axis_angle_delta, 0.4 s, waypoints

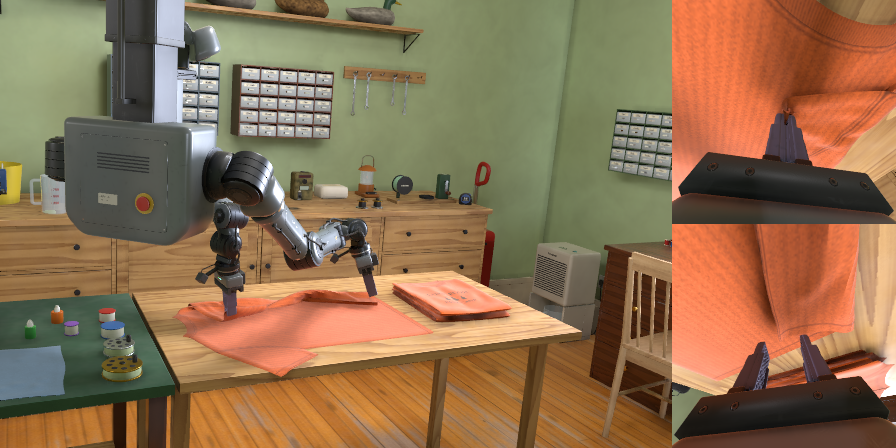R 642 -436 58, 8 -33 -94, 94 34 -4, 45. L 301 -98 41, 17 -2 -99, 64 76 9, 3. Base. Camera -1396 -862 692, 94 26 -20, 28 -96 7

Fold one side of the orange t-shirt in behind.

right position: 0.5 0.4 -0.2; rotation: -0.01 -0.20 -0.98 3.6
left position: 0.0 0.0 0.0; rotation: -0.08 0.08 0.99 0.1; gripper: 0.1
base: 0.0 0.0 0.0
